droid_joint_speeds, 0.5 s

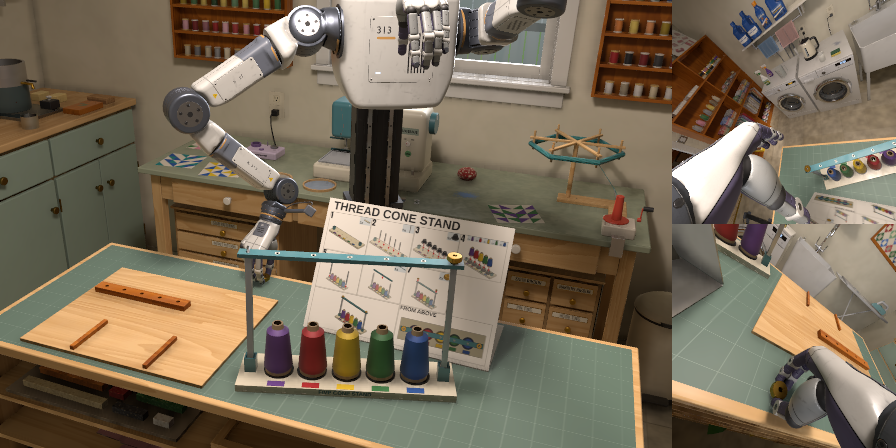R joints 27 60 -118 112 -20 -80 152, 188 -345 17, 0 0 -100, 77 -64 0, 18, tips 16 29 124, 23 64 125, 6 61 125, -10 40 63, -21 39 57. L joints 111 2 -77 78 72 -98 73, 558 -96 635, 0 0 -100, -100 0 0, 96, tips 15 12 123, 21 -106 124, 4 -106 125, -13 -107 122, -28 -104 102. Torso joints 926. Base. Camera 1734 -420 840, -90 15 -40, 16 99 2

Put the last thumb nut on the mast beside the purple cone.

[0.00, 0.03, 0.00, 0.04, 0.00, -0.01, -0.02, 0.96, -0.001, -0.006, 0.003, 0.001, 0.001, 0.001, 0.001, 0.002, 0.003, 0.000, 0.002, -0.011, -0.001, 0.001, -0.006, 0.00, 0.00, 0.00, 0.00, 0.00, 0.00, 0.00, 0.00, 0.000, 0.000, 0.000, 0.000, 0.000, 0.000, 0.000, 0.000, 0.000, 0.000, 0.000, 0.000, 0.000, 0.000, 0.000, 0.000, 0.000, 0.000, 0.000]
